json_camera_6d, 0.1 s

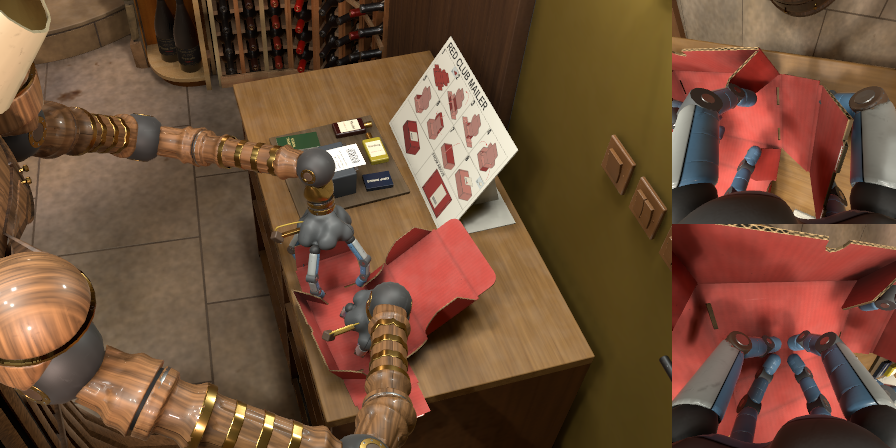R 71 228 1767, -10 29 95, 40 -87 30, 20, tips 0 -19 178, 21 0 179, 0 21 179, -21 0 179. L -10 115 1846, 12 82 56, -91 -14 39, 114, tips 0 65 179, 64 1 179, 0 -68 179, -65 0 179. Base. Camera 2329, 0 -64 -77
{"right": {"position": [0.071, 0.228, 1.767], "rotation": [-0.911, -0.411, 0.026, 0.399, -0.865, 0.303], "gripper": 0.020, "thumb": [0.000, -0.019, 0.178], "index": [0.021, 0.000, 0.179], "middle": [0.000, 0.021, 0.179], "ring": [-0.021, 0.000, 0.179]}, "left": {"position": [-0.010, 0.115, 1.846], "rotation": [-0.402, 0.551, -0.731, -0.908, -0.140, 0.394], "gripper": 0.114, "thumb": [0.000, 0.065, 0.179], "index": [0.064, 0.001, 0.179], "middle": [0.000, -0.068, 0.179], "ring": [-0.065, 0.000, 0.179]}, "base": [0.000, 0.000, 0.000]}

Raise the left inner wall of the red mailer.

{"right": {"position": [0.070, 0.234, 1.773], "rotation": [-0.912, -0.410, 0.024, 0.398, -0.867, 0.299], "gripper": 0.037, "thumb": [0.000, -0.035, 0.185], "index": [0.022, 0.000, 0.178], "middle": [0.000, 0.022, 0.178], "ring": [-0.021, 0.001, 0.179]}, "left": {"position": [-0.004, 0.124, 1.838], "rotation": [-0.401, 0.551, -0.732, -0.909, -0.137, 0.394], "gripper": 0.114, "thumb": [0.000, 0.064, 0.179], "index": [0.065, 0.000, 0.179], "middle": [0.000, -0.070, 0.180], "ring": [-0.064, 0.000, 0.178]}, "base": [0.000, 0.000, 0.000]}
